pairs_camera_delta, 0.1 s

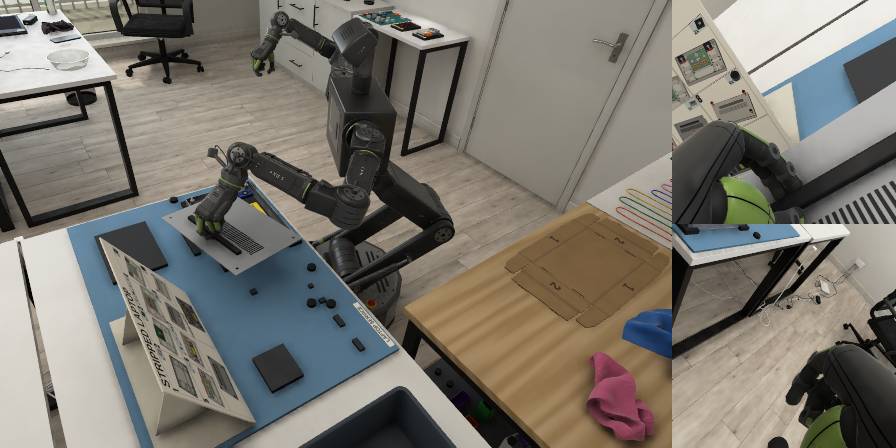R -294 -611 1879, -7 77 63, -64 45 -62, 17, tips 17 24 107, 17 70 108, 7 43 74, -10 40 66, -21 39 59. L -326 20 1208, -7 77 64, 65 -45 62, 10, tips 15 -34 125, 24 -59 126, 7 -59 125, -10 -43 56, -22 -42 51. Base. Camera 954, 7 -77 -64

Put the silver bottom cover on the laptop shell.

R: position x=+0 y=+0 z=+1 grip=+1 thumb thumb_x=+0 thumb_y=+0 thumb_z=+1 index index_x=+1 index_y=-1 index_z=+0 middle middle_x=+0 middle_y=+0 middle_z=-1 ring ring_x=+0 ring_y=+0 ring_z=-1 little little_x=+1 little_y=+0 little_z=-1 | L: position x=+0 y=-1 z=+0 rotation rx=+0.1 ry=+0.2 rz=-0.2 grip=-10 thumb thumb_x=+4 thumb_y=-27 thumb_z=-11 index index_x=-3 index_y=+13 index_z=-6 middle middle_x=-1 middle_y=+10 middle_z=-4 ring ring_x=+0 ring_y=+1 ring_z=+0 little little_x=+0 little_y=+0 little_z=+0 | base forward=-10 left=-6 turn_left=+3.2
